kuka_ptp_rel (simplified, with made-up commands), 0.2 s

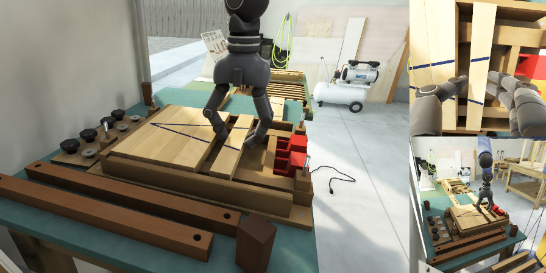R joints 90 31 -118 115 -65 -11 -25, 612 -115 69, -1 0 -100, -96 -28 1, 38, tips 0 -31 176, 15 30 178, -15 29 178. Torso joints 846. Base. Camera 416 316 310, 49 -74 -46, -83 -55 1

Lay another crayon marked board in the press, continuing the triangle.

PTP_REL {A1 0.22, A2 2.08, A3 -0.30, A4 5.60, A5 1.89, A6 -10.39, A7 3.25}
GRIP(37.5)
